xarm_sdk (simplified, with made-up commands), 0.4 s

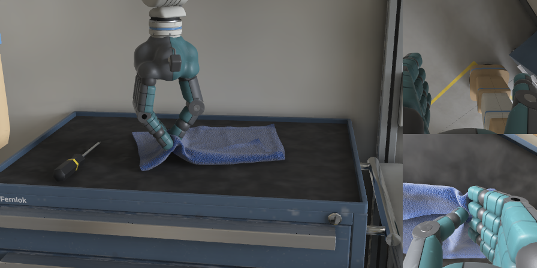R 309 -564 69, -1 4 -100, 39 92 3, 0, tips 0 -16 181, 43 7 184, 14 8 184, -14 8 184, -43 7 184. L 652 241 98, 0 0 -100, 0 -100 0, 156, tips 0 97 180, 43 -93 183, 14 -93 183, -14 -93 183, -43 -93 183. Camera -586 -41 407, 79 -53 -32, -56 -82 -3
right.set_servo_cartesian([308.7, -564.4, 69.1, 178.2, -1.7, 157.0])
right.set_gripper_position(0)
right.move_thumb(0.0, -16.0, 181.0)
right.move_index(42.7, 7.5, 183.6)
right.move_middle(14.2, 7.5, 183.6)
right.move_ring(-14.2, 7.5, 183.6)
right.move_little(-42.7, 7.4, 183.6)
left.set_servo_cartesian([652.4, 241.0, 97.9, -179.9, 0.1, 0.0])
left.set_gripper_position(850)
left.move_thumb(0.0, 96.6, 180.2)
left.move_index(42.7, -93.4, 183.4)
left.move_middle(14.2, -93.4, 183.4)
left.move_ring(-14.2, -93.4, 183.4)
left.move_little(-42.7, -93.4, 183.4)

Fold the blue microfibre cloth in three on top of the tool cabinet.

right.set_servo_cartesian([309.4, -562.5, 65.8, 178.0, -0.7, 157.0])
right.set_gripper_position(186)
right.move_thumb(0.0, -33.1, 180.6)
right.move_index(42.7, 27.5, 183.3)
right.move_middle(14.2, 30.0, 183.8)
right.move_ring(-14.2, 30.0, 183.8)
right.move_little(-42.7, 27.5, 183.3)
left.set_servo_cartesian([652.4, 241.1, 97.8, -179.8, 0.1, 0.0])
